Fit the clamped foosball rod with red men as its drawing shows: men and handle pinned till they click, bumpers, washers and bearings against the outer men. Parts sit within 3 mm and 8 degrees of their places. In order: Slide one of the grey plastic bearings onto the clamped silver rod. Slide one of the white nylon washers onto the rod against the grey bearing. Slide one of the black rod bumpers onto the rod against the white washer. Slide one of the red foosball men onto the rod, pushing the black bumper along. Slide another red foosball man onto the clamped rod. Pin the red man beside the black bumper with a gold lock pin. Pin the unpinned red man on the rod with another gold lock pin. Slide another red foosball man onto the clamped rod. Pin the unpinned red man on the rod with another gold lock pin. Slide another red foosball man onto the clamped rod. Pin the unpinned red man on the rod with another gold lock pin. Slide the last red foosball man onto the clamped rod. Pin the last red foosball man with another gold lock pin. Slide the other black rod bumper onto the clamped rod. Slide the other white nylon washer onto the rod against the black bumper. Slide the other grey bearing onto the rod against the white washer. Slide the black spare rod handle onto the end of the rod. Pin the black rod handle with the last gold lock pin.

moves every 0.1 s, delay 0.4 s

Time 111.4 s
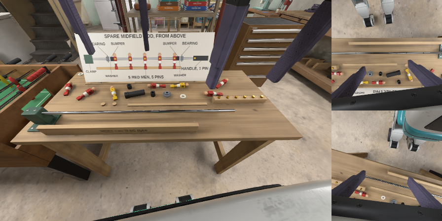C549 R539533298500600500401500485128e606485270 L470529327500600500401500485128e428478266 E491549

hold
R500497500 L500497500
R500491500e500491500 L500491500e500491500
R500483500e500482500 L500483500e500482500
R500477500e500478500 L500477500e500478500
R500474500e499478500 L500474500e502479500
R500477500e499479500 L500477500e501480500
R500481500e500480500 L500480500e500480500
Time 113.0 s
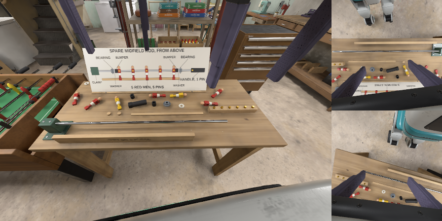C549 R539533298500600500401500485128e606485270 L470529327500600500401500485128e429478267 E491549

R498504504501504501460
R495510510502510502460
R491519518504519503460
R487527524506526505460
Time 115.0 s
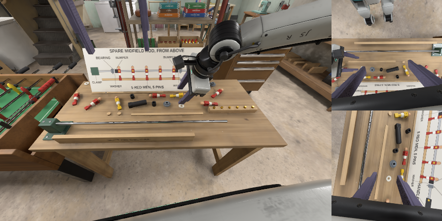C549 R515583344477589540504460592061e598498290 L470528327500600500401500485128e428478266 E491549

R485530530499525522500
R486528529499523521500
R488524524499520519500
R490518519499515515500
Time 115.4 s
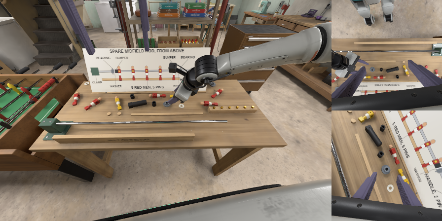C549 R508597358470581550553470579061e594511299 L470529327500600500401500485128e428478266 E491549

R494512513499510510500
R497507508500506506500
R499503504500503503500
hold
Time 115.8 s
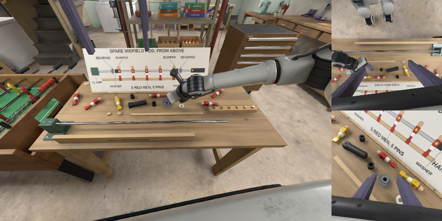C549 R503608368466574558580490560061e591528305 L470529327500600500401500485128e428478266 E491549

hold
hold
R500503500
R500507500501500500500
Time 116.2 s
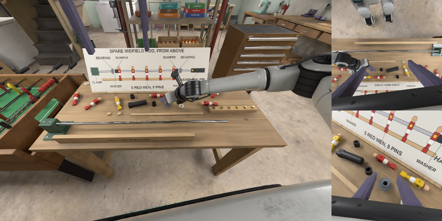C549 R501612372464571561586500551061e590535306 L470529327500600500401500485128e428478266 E491549

R499511501
R499514501e497508501
R499516500e497506501
R500516499
R500513500
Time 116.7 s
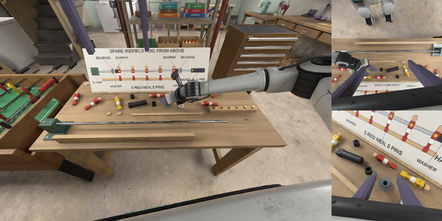C549 R501613372464571561586499551061e590536306 L470529327500600500401500485128e428478266 E491549

R500510500
R500506500
R500503500
hold
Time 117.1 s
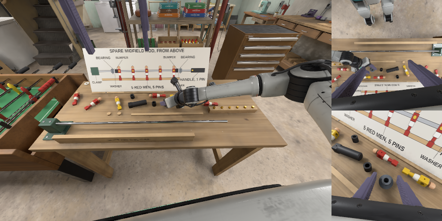C549 R501620372464571561586499551061e588539306 L470528327500600500401500485128e428478266 E491549

hold
R500500500500500501460
R500500500500500501460
R500500500500500500460
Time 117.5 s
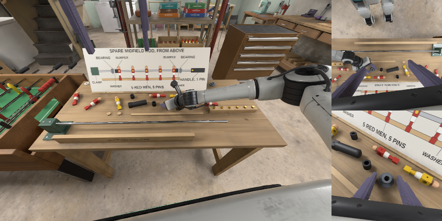C549 R501623372464571561586499551061e588542306 L470528327500600500401500485128e428478266 E491549

hold
hold
hold
hold
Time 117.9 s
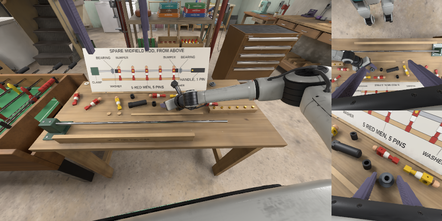C549 R501623372464570561586500551061e588542306 L470528327500600500401500485128e428478266 E491549

R500500500500500500460
R500500500500500500490
R500500500500500500490
R500500500500500500490
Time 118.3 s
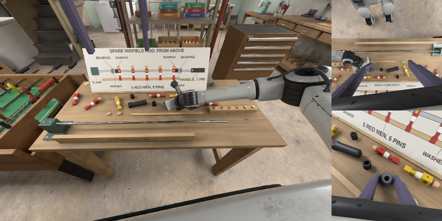C549 R501623372464570561586500551044e588542306 L470528327500600500401500485128e428478266 E491549

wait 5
R500494500
R501487500
R502478499499501501500
R505472496497502503500e510480497
R516475491493506509500e524484490
R528482485489511515500e538493481
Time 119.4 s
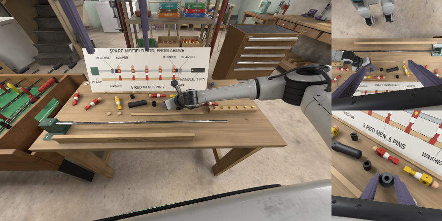C549 R501621373464570561586500551044e588542306 L470528327500600500401500485128e428478266 E491549

R537487480484515520500e546497472 Le499499500
R542491476481518522500e548499466
R544493475479519522500e546499461 Le499500500
R544493474478519522500e541498458 Le500501500
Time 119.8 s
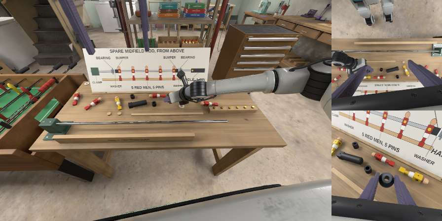C549 R506611369461571559589512544044e594535303 L470529327500600500401500485128e429478266 E491549

R544493474477519521500
R544492475477519520500
R545492475476519519500
R545492475475519518500
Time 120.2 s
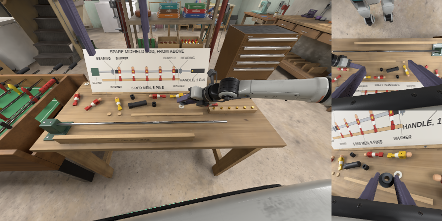C549 R525607359452572550586550510044e615535289 L470529327500600500401500485128e428478267 E491549

R545493474474519517500
R545493474473518516500
R545493474472518516500
R545492475472518515500
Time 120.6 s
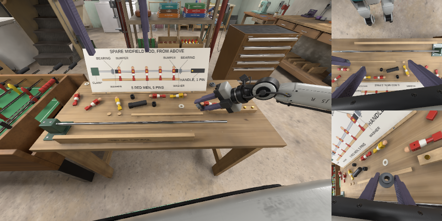C549 R545603347443572540563569465044e629535268 L470529327500600500401500485128e428478267 E491549

R544493475472518513500e504504474
R542495476473516511500e502505480
R531503482478512508500e500504490
R519511490485508505500
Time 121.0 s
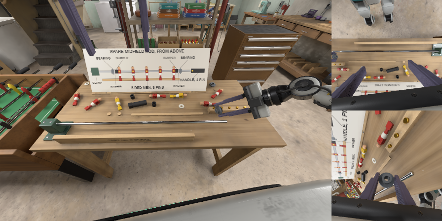C549 R565599336435570529530558424044e635536250 L470529327500600500401500485128e428478267 E491549

R508515496493504502500
R501515499498501500500
R499509501
hold
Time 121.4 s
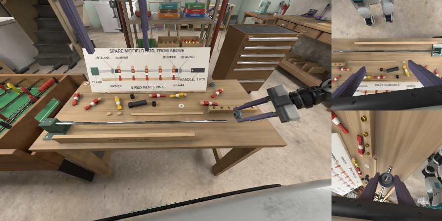C549 R580598327429568519503530405044e637538241 L470528327500600500401500485128e428478267 E491549

hold
hold
R500503501
R499507502
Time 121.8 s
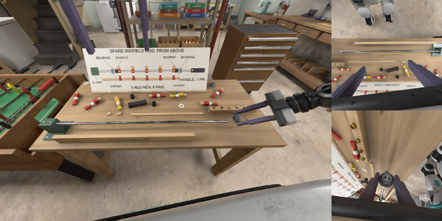C549 R581603326429568518501527404044e637537242 L470529327500600500401500485128e428478267 E491549

R498510503
R498511503
R498513503
R498513503
R498510503
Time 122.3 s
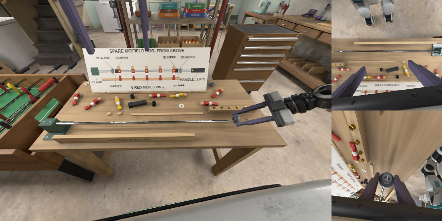C549 R581605327429568518501527404044e636537243 L470529327500600500401500485128e428478267 E491549

R498508503
R499505502
R499502501
R496501500
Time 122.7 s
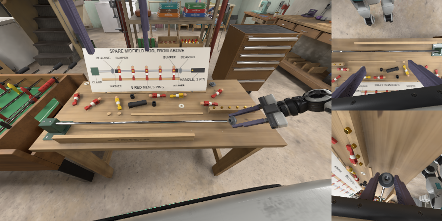C549 R579611328429568518501527404044e636537246 L470529327500600500401500485128e428478267 E491549

R493500499
R492500500
R491500500
R486500500
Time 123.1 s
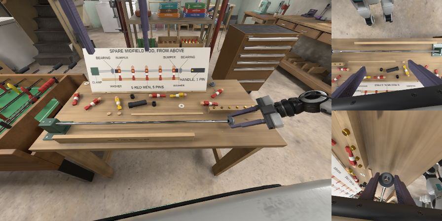C549 R579612329429568518501527404044e636537248 L470529327500600500401500485128e428478267 E491549

R481499500
R474499499
R468500499
R465500499
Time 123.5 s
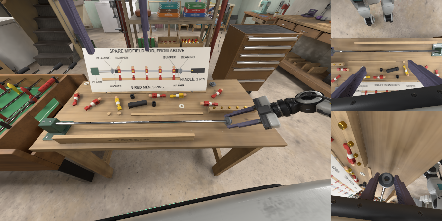C549 R575613329429568518501527404044e636537249 L470529327500600500401500485128e428478267 E491549

R463500499
R462500500
R462500499
R462500499
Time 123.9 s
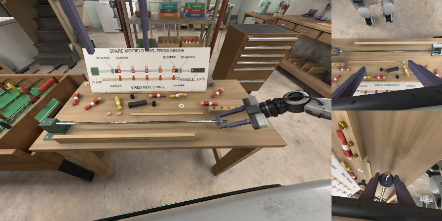C549 R564612329429569518501527404044e635537251 L470529327500600500401500485128e428478267 E491549

R463500499e492497523
R464500499e491495524
R466500499
R472500500
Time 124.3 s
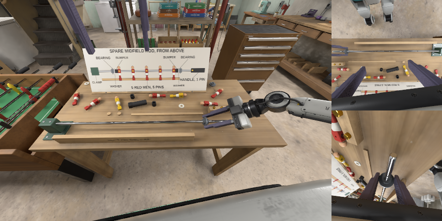C549 R545612329429568518501527404044e633538258 L470529327500600500401500485128e428478267 E491549

R479500500
R487500500
R493500500
hold
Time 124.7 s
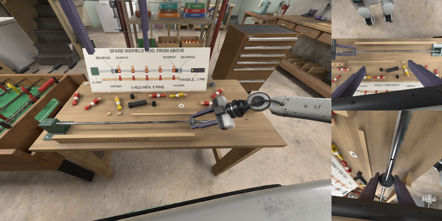C549 R530612328429569518501527404044e629536269 L470529327500600500401500485128e428478267 E491549

hold
hold
R500500500500500500517
hold
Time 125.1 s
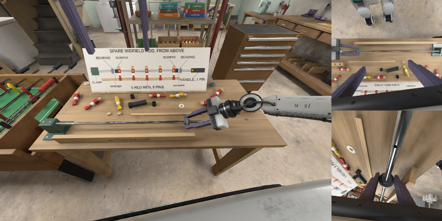C549 R525613328429568518501527404044e626536274 L470529327500600500401500485128e428478267 E491549

hold
hold
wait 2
R501497500 L495500499500500500460
R503492499 L485500498500500500460
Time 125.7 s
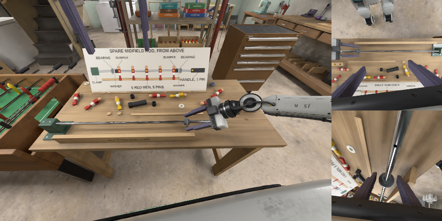C549 R525613328429568518501527404061e626536274 L470529327500600500401500485128e428478267 E491549

R505483497 L474500496500500500460
R506473495500500499500 L465500494500500500460e475498488
R506472500502500495489 L467500494500500500462e477498488
R504478509505500488500 L477500496
R502488520508499479500 L487500499
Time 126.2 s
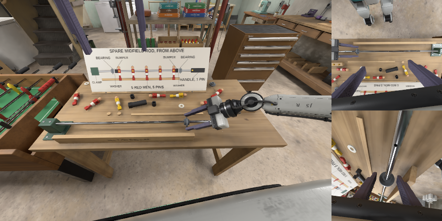C549 R525611328429568518501527404061e627535273 L467529327500600500401500485120e426478266 E491549

R500497529510499471500 L495500500
R499502535511499466500e451462553
R498505537510499465500e437461554
R499507536509498464500e427468549
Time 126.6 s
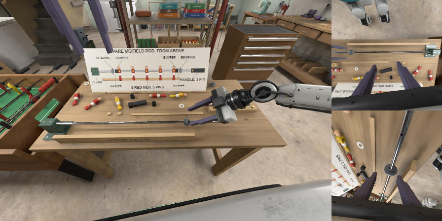C549 R528600329436574521504530405061e628531270 L454529325500600501401501485060e416477262 E491549

R499510534507497463500e420477542
R499513534504498463500
R499516533502498463500
R498518531500498465500e415524520
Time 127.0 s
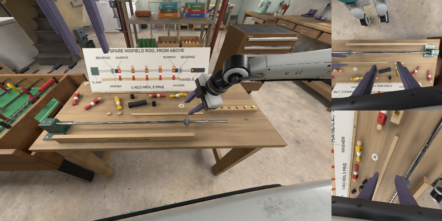C549 R527600343476592532523538410050e609516291 L453528324500600500401500485060e415477261 E491549

R498519528499498467500e422540512
R498517521498499473500e437543504
R498512514498499482500e459535499
R500508507499499490500e481523498
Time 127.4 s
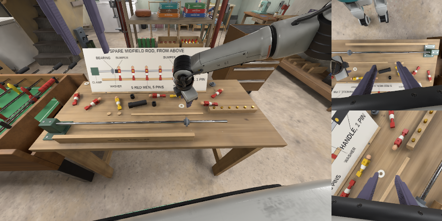C549 R527604357520590538542527413050e572512307 L453529324500600500401500485060e415477261 E491549

hold
hold
R500501500500500500500
hold
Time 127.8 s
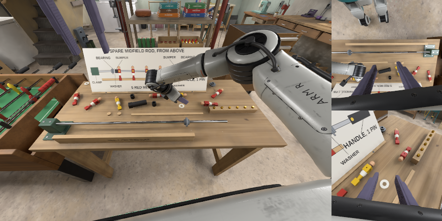C549 R527611368557574536550504414050e545528310 L453529324500600500401500485060e416477261 E491549

hold
R500503500
R500507500
R500511500
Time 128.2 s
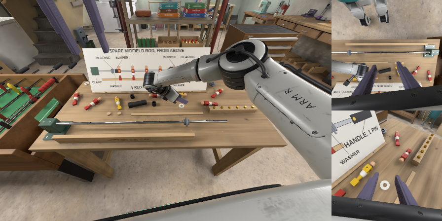C549 R527612369561570536551500414050e543531310 L453528324500600500401500485060e415477261 E491549

R500514501
R500515500
R500515500
R499512500
